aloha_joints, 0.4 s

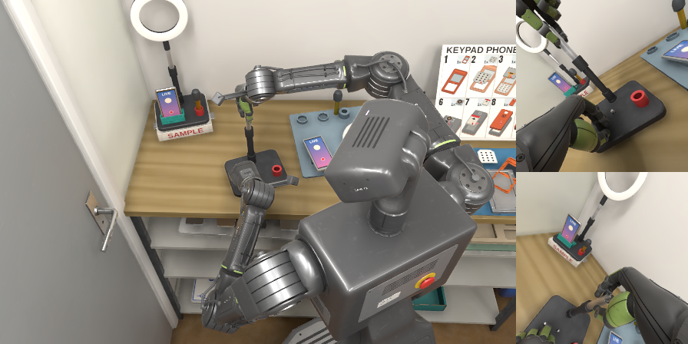R joints 103 7 -93 80 66 -85 82, 564 32 214, 1 -1 -100, 99 -15 1, 14, tips 15 33 124, 24 60 125, 6 62 125, -10 41 57, -22 42 51. L joints 19 18 -37 120 -4 -78 36, 482 80 32, 29 -4 -95, -95 13 -30, 1, tips 16 -41 123, 24 -56 125, 6 -56 125, -10 -40 66, -22 -39 60. Torso joints 453. Base. Camera -313 385 1148, 57 -24 -78, -45 -89 -5
[0.330, 0.318, -0.647, 2.101, -0.061, -1.363, 0.627, 0.01, 0.016, -0.041, 0.123, 0.024, -0.056, 0.125, 0.006, -0.056, 0.125, -0.010, -0.040, 0.066, -0.022, -0.039, 0.060, 1.794, 0.126, -1.628, 1.390, 1.149, -1.487, 1.434, 0.14, 0.015, 0.033, 0.124, 0.024, 0.060, 0.125, 0.006, 0.062, 0.125, -0.010, 0.041, 0.057, -0.022, 0.042, 0.051, 0.453, 0.000, 0.000, 0.000]

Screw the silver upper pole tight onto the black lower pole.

[0.315, 0.320, -0.656, 2.072, -0.069, -1.342, 0.632, 0.23, 0.015, -0.020, 0.127, 0.024, -0.056, 0.125, 0.006, -0.056, 0.125, -0.010, -0.040, 0.066, -0.021, -0.039, 0.060, 1.681, 0.317, -1.487, 1.421, 1.372, -1.118, 0.476, 0.23, 0.015, 0.029, 0.124, 0.024, 0.065, 0.125, 0.006, 0.065, 0.125, -0.010, 0.040, 0.063, -0.022, 0.039, 0.056, 0.453, 0.000, 0.000, 0.000]
